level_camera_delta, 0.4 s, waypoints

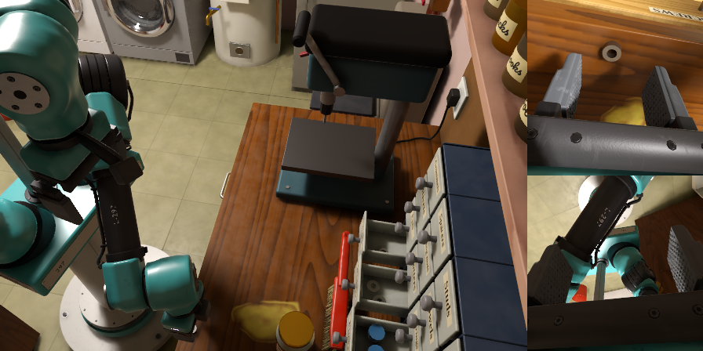R -235 440 336, 0 100 0, -38 0 -92, 94. L -157 853 294, 1 100 0, 20 0 98, 60. Camera 907, 0 78 62, 100 1 0

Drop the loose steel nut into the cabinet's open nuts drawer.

R500500500 L500515500500501500480
